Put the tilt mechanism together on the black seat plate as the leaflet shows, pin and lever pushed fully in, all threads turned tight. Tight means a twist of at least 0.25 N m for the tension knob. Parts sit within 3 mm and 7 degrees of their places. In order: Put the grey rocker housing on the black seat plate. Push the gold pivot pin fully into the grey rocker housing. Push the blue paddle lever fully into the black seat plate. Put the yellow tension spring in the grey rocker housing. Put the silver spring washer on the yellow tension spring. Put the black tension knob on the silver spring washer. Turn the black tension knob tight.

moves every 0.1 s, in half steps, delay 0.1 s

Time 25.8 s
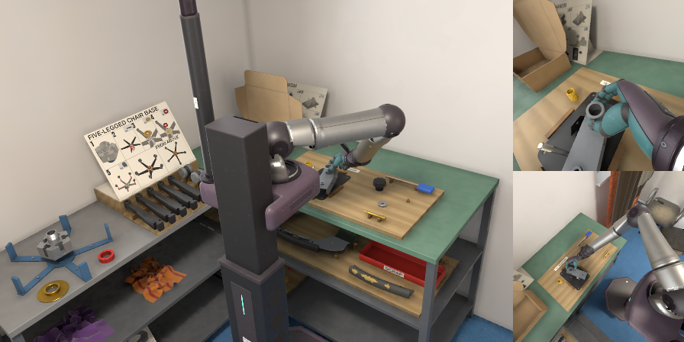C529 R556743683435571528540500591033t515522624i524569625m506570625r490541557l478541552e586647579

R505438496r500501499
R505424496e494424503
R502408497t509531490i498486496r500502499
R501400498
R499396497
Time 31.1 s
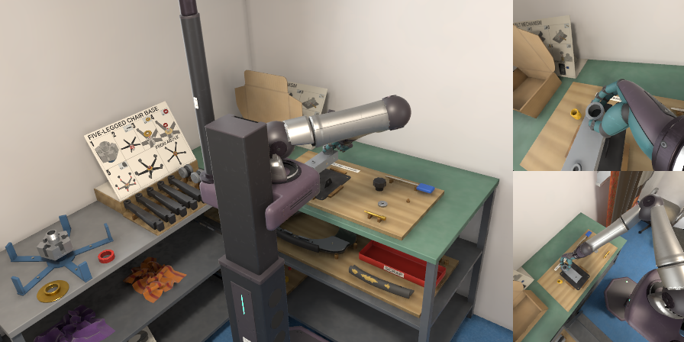C529 R555721686442572538563510577033t514522624i523568625m506570625r490543556l480538554e586637570

hold
R499504497499498502500
R500512496498496503500
R500520496
R500522496
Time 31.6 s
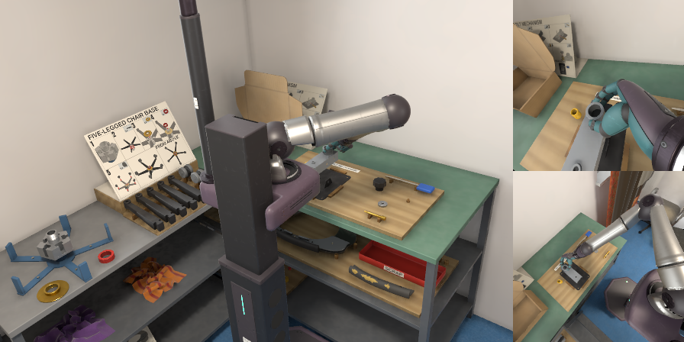C529 R555722686441572538563510577033t514522624i523568625m506570625r490543556l480538554e586636571

R497528496
R499534497
R499542497
R499542497
R497530496
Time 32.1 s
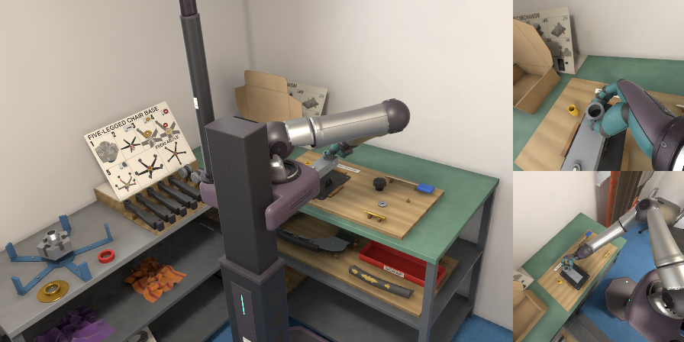C529 R555729686441571537562511578033t514522624i523568625m506570625r490543556l480538554e586642572

hold
hold
hold
R498496499
hold
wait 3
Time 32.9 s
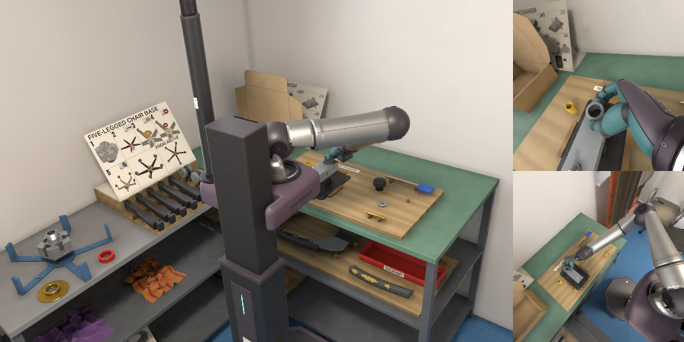C529 R555733686441571537562511578033t514522624i523568625m506570625r490543556l480538554e587646572

R499502497
R498506499
R497510498
R497510498
R498510499
R498512499
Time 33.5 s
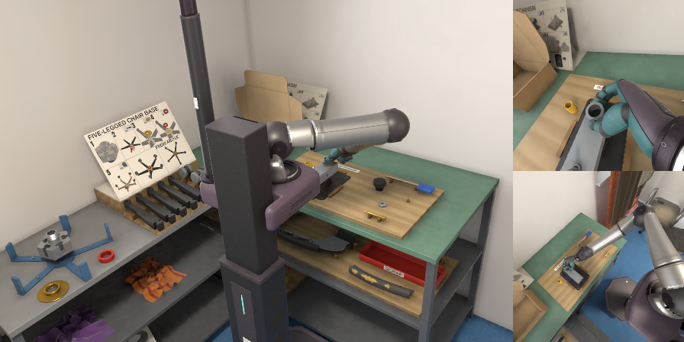C529 R555735686441571537562511578033t514522624i523568625m506570625r490543556l480538554e587648572

R498512499
R499512497
R499512497
R499512497
R499512497
